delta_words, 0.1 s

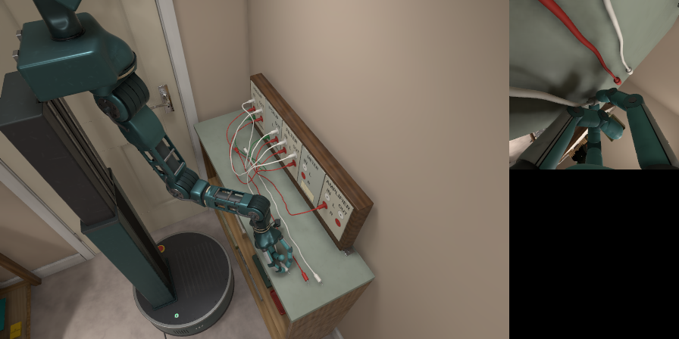R 78 1001 404, 49 63 -61, 40 -78 -49, 21, tips 0 29 107, 11 6 150, -13 7 152. Base. Camera 1864, -2 77 64, 100 2 0

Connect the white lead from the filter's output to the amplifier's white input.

R up 7 tipaway 0 close 15t500500500i484491490m517490490 B500500500
